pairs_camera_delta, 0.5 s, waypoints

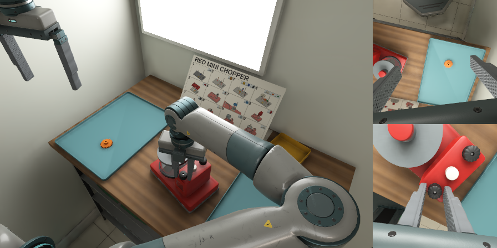R -10 159 767, 0 70 71, 96 19 -18, 32. L -333 -111 593, 0 71 71, -96 -20 19, 128. Camera 803, 0 -71 -71

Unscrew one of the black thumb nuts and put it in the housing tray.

R: position x=+0 y=+0 z=+0 rotation rx=-0.5 ry=-12.3 rz=-12.5 grip=-17 | L: position x=+0 y=+0 z=+0 rotation rx=+0.0 ry=+0.1 rz=-0.1
